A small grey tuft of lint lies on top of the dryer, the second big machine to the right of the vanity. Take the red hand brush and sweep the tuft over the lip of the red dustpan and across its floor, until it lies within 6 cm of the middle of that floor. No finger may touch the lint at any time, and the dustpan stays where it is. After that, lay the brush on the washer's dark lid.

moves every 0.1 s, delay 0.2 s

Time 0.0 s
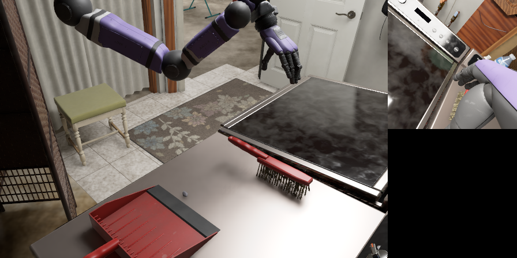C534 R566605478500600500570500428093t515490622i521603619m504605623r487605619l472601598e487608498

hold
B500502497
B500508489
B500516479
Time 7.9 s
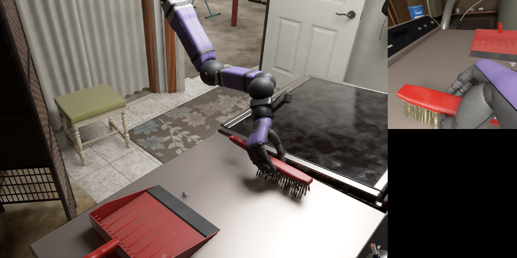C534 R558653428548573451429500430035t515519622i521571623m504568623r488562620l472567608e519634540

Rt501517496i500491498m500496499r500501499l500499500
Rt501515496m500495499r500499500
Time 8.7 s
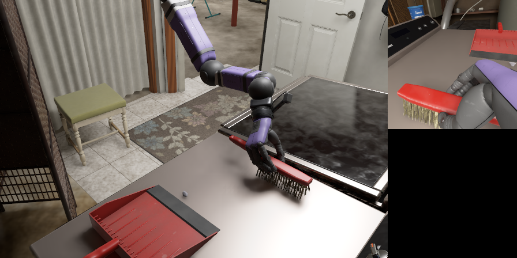C534 R558653428548573451429500430031t515522622i521568623m504568623r487563619l473567608e519634540

R491491500
R482490500
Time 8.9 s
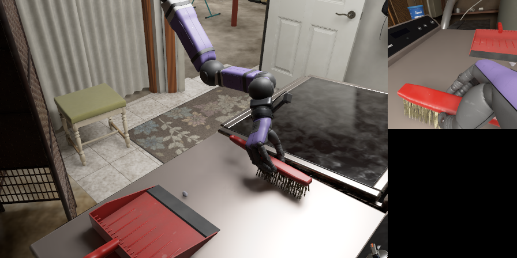C534 R558652428548573452429500430031t515522622i521568623m504568623r487562619l473567608e519634540

R471493501
R459498502
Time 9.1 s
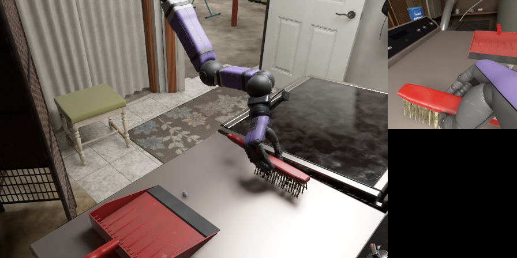C534 R555650428548573451429500430031t515522622i521568623m504568623r487563619l473567608e518635540

R452502502
R448504501
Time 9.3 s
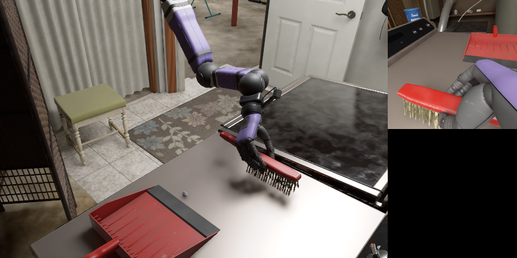C534 R548649428548573451429500430031t515522622i521568623m504568623r487563619l473567608e515637541

R448503500
R447503501
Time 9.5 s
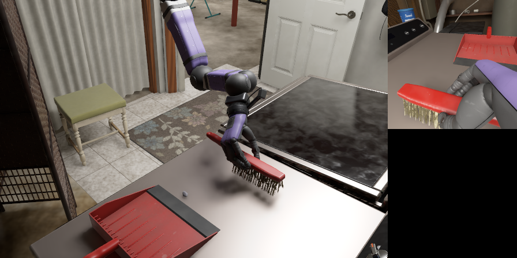C534 R537650429548573451429500430031t515522622i521568623m504568623r487563619l473567608e509641542

R448503502
R451503501
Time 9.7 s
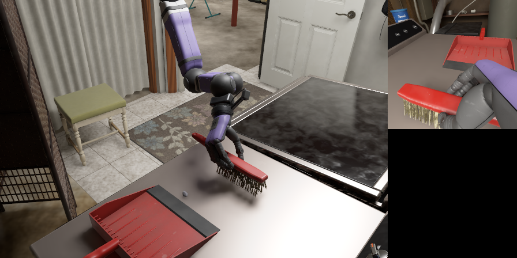C534 R526651429548573452429500430031t515522622i521568623m504568623r487563619l473567608e503644544

R457503501
R469502501
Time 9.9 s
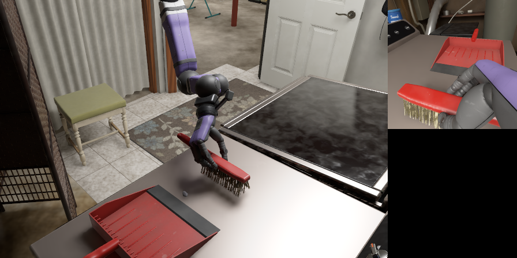C534 R515652430548573452429500430031t515522622i521568623m504568623r487563619l473567608e497647546

R481501500
R492499499
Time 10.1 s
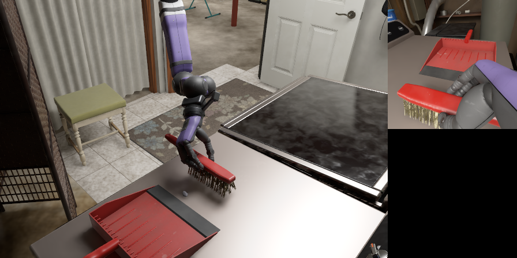C534 R506652430548573452429500430031t515522622i521568623m504568623r487563619l473567608e491649548

R497499500
R500500500500501500500
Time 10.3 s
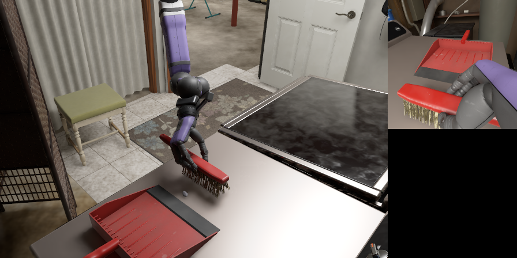C534 R503652430548573452429500430031t515522622i521568623m504568623r487563619l473567608e489650549

R500500500
hold
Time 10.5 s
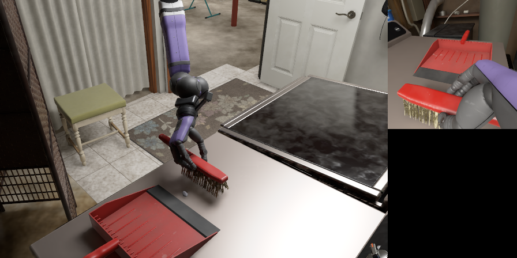C534 R502652430548573451429500430031t515522622i521568623m504568623r487563619l473567608e488651549

hold
R495500495500498500500
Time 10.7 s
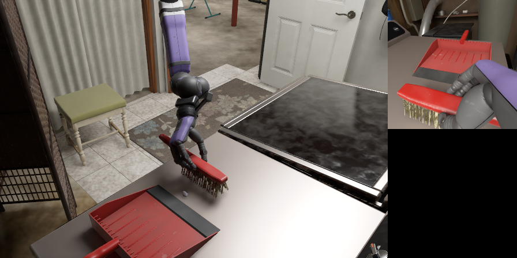C534 R502653430548573451428500430031t515522622i521568623m504568623r487563619l473567608e489650549

R490502489501496500500
R482504483501496499500
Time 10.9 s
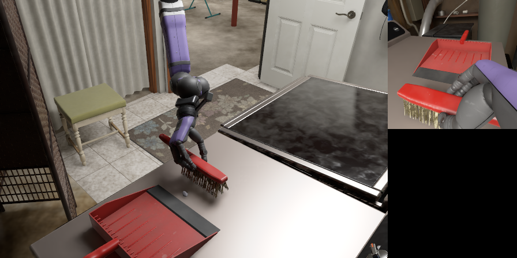C534 R503652430548573451429500430031t515522622i521568623m504568623r487563619l473567608e489650549

R479503479501496499500
R477502478
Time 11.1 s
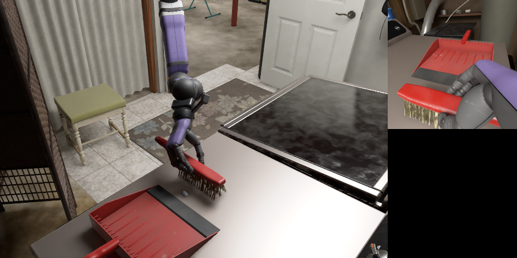C534 R500653427549574454431501428031t515522622i521568623m504568623r487563619l473567608e487650548

R479500478500500499500
R480499479
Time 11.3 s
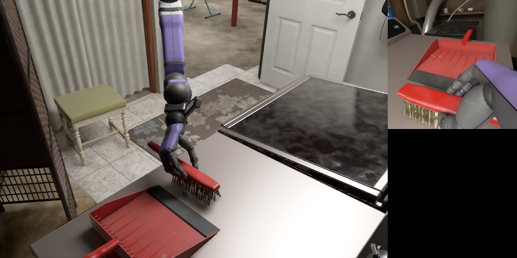C534 R495654422551574455433502426031t515522622i521568623m504568623r487563619l473567608e483649546

R480497478500500500500
R480496477500497500500
